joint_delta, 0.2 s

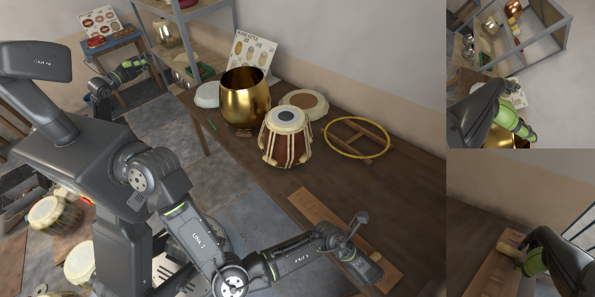R joints -30 37 47 79 9 -61 98, 151 -772 29, 33 -21 -92, -53 -85 0, 11, tips 15 28 124, 15 66 125, 6 43 74, -10 40 65, -22 39 59. L joints 29 28 -8 140 19 -71 126, 490 160 491, 65 -75 11, -76 -63 17, 96, tips 15 12 123, 21 -106 124, 4 -106 125, -13 -107 122, -28 -104 102. Torso joints 421. Base. Camera -114 -544 821, 54 40 -74, 41 -89 -17

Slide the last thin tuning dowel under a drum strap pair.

R502500497497498502502504t500497501i499504500m500500501r500500500l500500500 L501500500500500499500500 B500500500
